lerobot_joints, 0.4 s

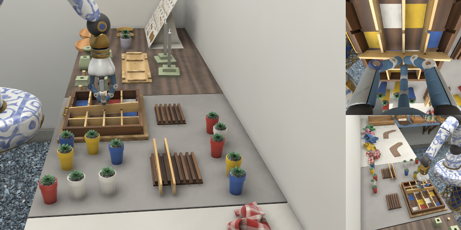R joints -36 27 -13 121 5 33 51, 412 153 85, 1 -5 -100, 86 -51 3, 10, tips 0 -13 146, 10 3 144, -13 10 146. Torso joints 542. Base. Camera 474 -1111 639, 12 89 -44, 99 -13 2
{"j1.pos": -36.0, "j2.pos": 26.8, "j3.pos": -12.5, "j4.pos": 121.0, "j5.pos": 5.2, "j6.pos": 33.5, "j7.pos": 51.1, "grip.pos": 7, "thumb_x.pos": 0.0, "thumb_y.pos": -12.8, "thumb_z.pos": 145.6, "index_x.pos": 10.3, "index_y.pos": 3.0, "index_z.pos": 144.1, "middle_x.pos": -12.7, "middle_y.pos": 9.6, "middle_z.pos": 146.5, "t1.pos": 542.5, "forward.pos": 0.0, "left.pos": 0.0, "turn_left.pos": 0.0}

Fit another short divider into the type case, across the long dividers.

{"j1.pos": -34.5, "j2.pos": 27.6, "j3.pos": -12.3, "j4.pos": 121.0, "j5.pos": 5.5, "j6.pos": 33.3, "j7.pos": 49.6, "grip.pos": 18, "thumb_x.pos": 0.0, "thumb_y.pos": -20.8, "thumb_z.pos": 146.9, "index_x.pos": 17.3, "index_y.pos": 10.0, "index_z.pos": 146.1, "middle_x.pos": -17.4, "middle_y.pos": 11.0, "middle_z.pos": 146.8, "t1.pos": 542.4, "forward.pos": 0.2, "left.pos": 0.0, "turn_left.pos": 0.0}
